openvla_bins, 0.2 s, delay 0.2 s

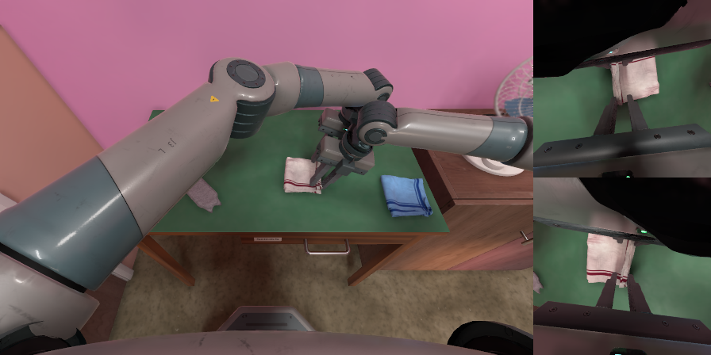R 152 15 700, -27 48 84, 95 27 15, 24. L 166 -56 752, -29 57 77, -95 -29 -14, 24. Base. Head 0 54. Camera 710, 0 -58 -82

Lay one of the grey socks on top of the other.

137 127 123 127 137 122 48 137 127 124 127 137 122 47 128 128 128 128 128
